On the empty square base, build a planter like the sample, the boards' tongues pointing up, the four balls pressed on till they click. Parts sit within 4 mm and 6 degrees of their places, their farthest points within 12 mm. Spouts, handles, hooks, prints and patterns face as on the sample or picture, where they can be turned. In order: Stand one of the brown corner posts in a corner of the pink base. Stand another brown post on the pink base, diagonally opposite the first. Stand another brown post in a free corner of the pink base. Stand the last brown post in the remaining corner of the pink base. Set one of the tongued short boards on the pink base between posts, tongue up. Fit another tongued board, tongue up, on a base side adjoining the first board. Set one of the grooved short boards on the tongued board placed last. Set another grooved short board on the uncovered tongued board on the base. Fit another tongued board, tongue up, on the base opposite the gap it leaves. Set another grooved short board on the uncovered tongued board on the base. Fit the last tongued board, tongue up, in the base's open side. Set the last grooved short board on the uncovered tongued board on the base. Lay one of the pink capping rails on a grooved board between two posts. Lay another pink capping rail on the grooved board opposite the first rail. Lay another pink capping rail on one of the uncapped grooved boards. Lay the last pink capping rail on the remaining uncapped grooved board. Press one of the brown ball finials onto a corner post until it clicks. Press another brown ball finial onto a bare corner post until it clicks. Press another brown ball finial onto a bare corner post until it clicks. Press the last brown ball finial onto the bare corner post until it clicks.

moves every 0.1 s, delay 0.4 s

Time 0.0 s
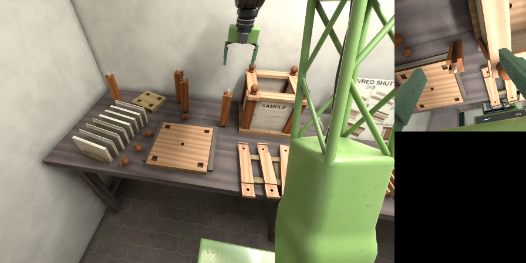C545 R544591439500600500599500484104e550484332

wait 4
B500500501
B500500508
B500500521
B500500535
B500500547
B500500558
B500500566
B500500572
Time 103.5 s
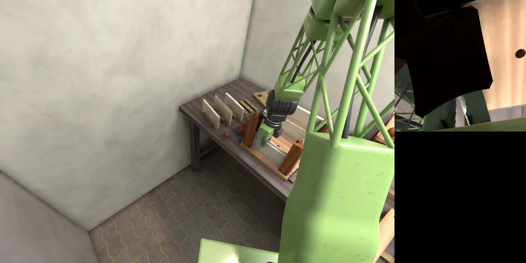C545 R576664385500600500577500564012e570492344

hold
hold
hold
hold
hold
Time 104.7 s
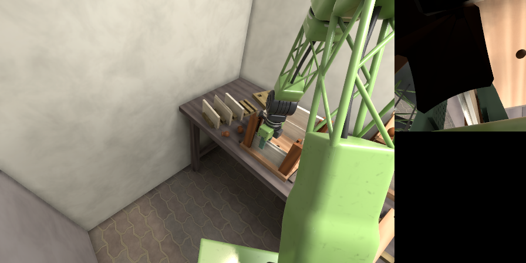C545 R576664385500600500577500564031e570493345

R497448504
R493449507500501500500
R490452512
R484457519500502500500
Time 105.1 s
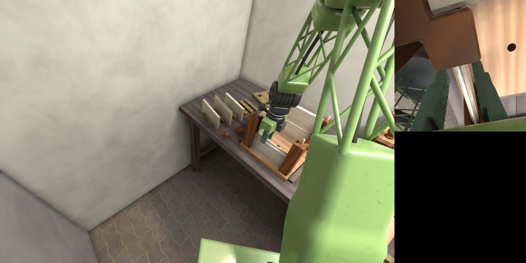C545 R576652385500600500577500564031e568486333

R478464525500503500500
R472477532500503500500
R469490536500503500500
R467503539500504500500
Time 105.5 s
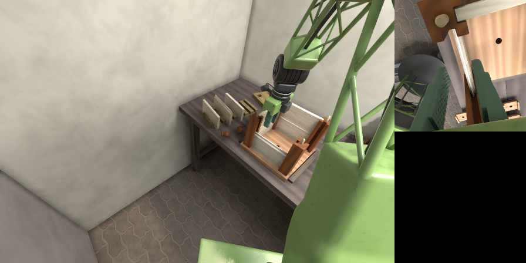C545 R574630388500600500577500563031e563477316

R466510538500504501500
R466518538500504501500
R467522538500504500500
R467525537501504500500
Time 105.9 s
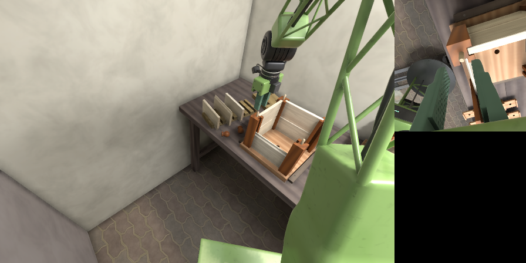C545 R562619400500600500580500560031e558477316

R467527538501504500500
R467527537501503501500
R467528537500503501500
R468529536500504500500
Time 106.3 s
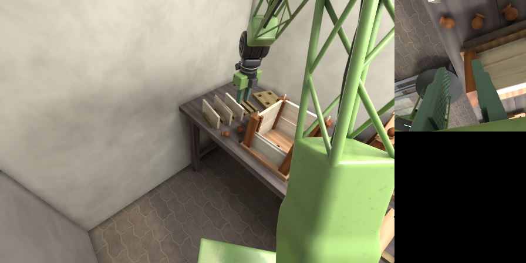C545 R548626417500600499584500555031e551484332

R469530536501504500500
R472530532501503500500
R476528527501503500500
R483524519
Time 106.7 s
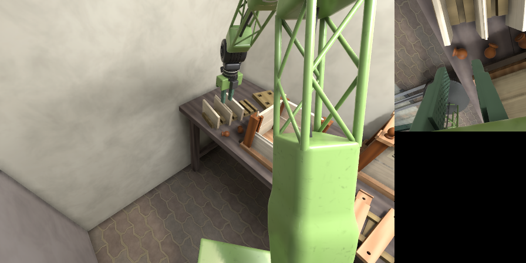C545 R533637433500600499587500550031e543495349

R492515510
R497507503
hold
R500500500
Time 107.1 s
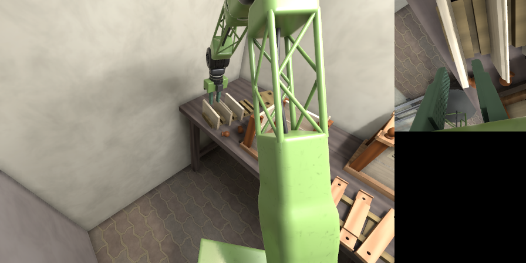C545 R521650446501600500589500545031e535507364

hold
R500501500
R500506500
R500513500
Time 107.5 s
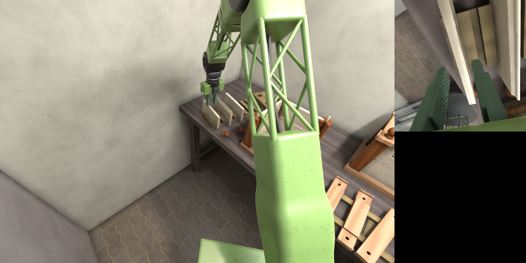C545 R518654449500600500589500545031e533511367

R501523500
R501528499
R500526500
R500517500
R500508500
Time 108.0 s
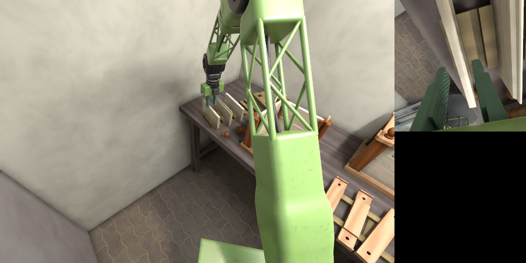C545 R518657449500600500589500545031e533512369

hold
hold
R500499500500500500469
hold
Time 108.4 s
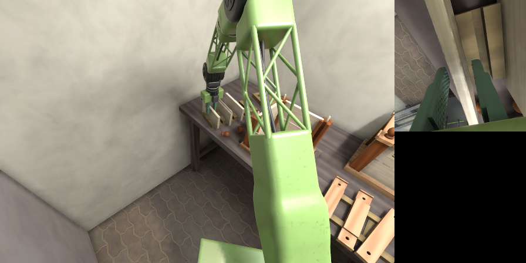C545 R519667449500600500589500545031e532517374

hold
hold
hold
hold
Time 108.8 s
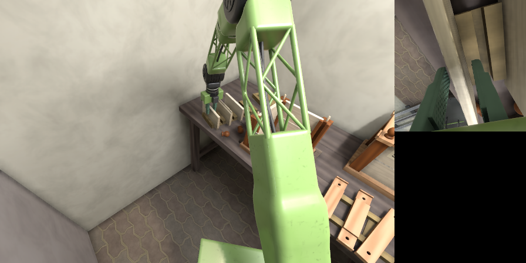C545 R519668449500600500589500545029e532518374

hold
hold
R500494500
R500485500
